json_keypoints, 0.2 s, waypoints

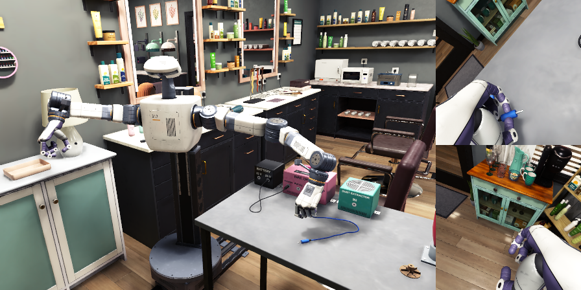R 600 -219 303, 1 40 -92, 89 -42 -17, 12, tips 18 28 106, 18 67 108, 6 43 74, -10 40 66, -21 39 59. L 435 702 56, -20 15 -97, -77 59 25, 0, tips 17 -35 106, 20 -56 108, 6 -44 64, -10 -41 57, -22 -41 52. Camera 1487 656 693, -91 -26 -32, -26 97 -3
{"right": {"points": [599.1, -267.5, 412.5, 586.0, -212.7, 305.3, 614.8, -226.2, 299.7], "thumb": [17.6, 27.5, 106.2], "index": [17.8, 66.6, 107.5], "middle": [6.4, 43.1, 73.8], "ring": [-9.9, 40.1, 65.8], "little": [-21.3, 38.8, 59.4]}, "left": {"points": [458.6, 683.4, 172.4, 427.0, 707.6, 58.7, 442.4, 695.8, 53.7], "thumb": [17.5, -34.7, 105.6], "index": [20.5, -55.7, 107.9], "middle": [6.4, -43.6, 64.0], "ring": [-9.8, -41.1, 57.1], "little": [-21.6, -40.7, 51.7]}}

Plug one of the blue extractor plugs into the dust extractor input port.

{"right": {"points": [599.0, -267.5, 412.5, 585.9, -212.6, 305.3, 614.9, -226.2, 299.8], "thumb": [17.6, 27.2, 105.9], "index": [17.9, 66.6, 107.6], "middle": [6.5, 43.7, 73.3], "ring": [-9.9, 40.2, 65.7], "little": [-21.0, 38.8, 59.0]}, "left": {"points": [443.7, 691.1, 175.5, 411.6, 736.8, 68.9, 423.4, 722.7, 61.1], "thumb": [19.0, -44.2, 101.1], "index": [20.9, -46.1, 101.9], "middle": [6.4, -44.6, 63.3], "ring": [-9.8, -41.9, 56.1], "little": [-21.3, -40.8, 51.6]}}
